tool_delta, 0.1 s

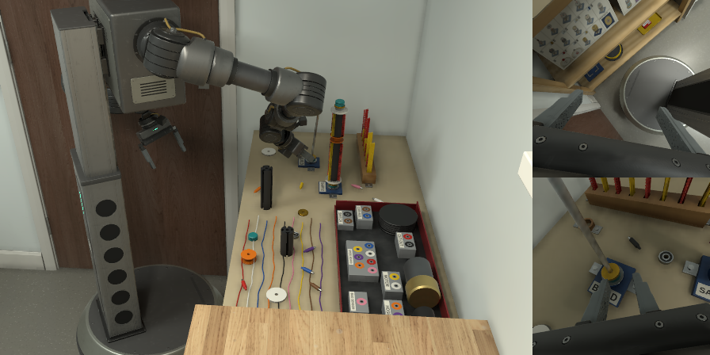R 149 995 1730, 60 69 39, 54 0 -84, 34. L -325 1007 1735, 42 89 -19, -80 25 -55, 110. Base. Camera 1814, 1 53 85, 100 -1 0

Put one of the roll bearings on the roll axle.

R510542502483500516496 L500500500 B500500500
